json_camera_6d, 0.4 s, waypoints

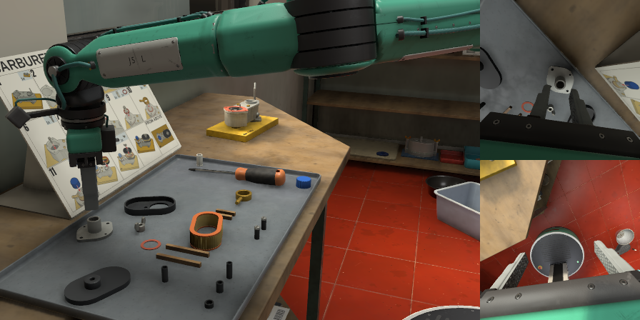R 334 -329 1326, -1 94 34, 60 -27 75, 110. L -237 59 805, 0 94 34, -27 -33 90, 32. Base. Camera 404, 1 -94 -34
{"right": {"position": [0.334, -0.329, 1.326], "rotation": [-0.798, -0.212, 0.564, 0.602, -0.272, 0.750], "gripper": 0.110}, "left": {"position": [-0.237, 0.059, 0.805], "rotation": [-0.963, 0.089, -0.255, -0.270, -0.333, 0.903], "gripper": 0.032}, "base": [0.000, 0.000, 0.000]}

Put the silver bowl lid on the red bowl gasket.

{"right": {"position": [0.335, -0.329, 1.326], "rotation": [-0.798, -0.212, 0.564, 0.602, -0.271, 0.751], "gripper": 0.110}, "left": {"position": [-0.237, 0.095, 0.819], "rotation": [-0.964, 0.085, -0.253, -0.267, -0.332, 0.905], "gripper": 0.032}, "base": [0.000, 0.000, 0.000]}
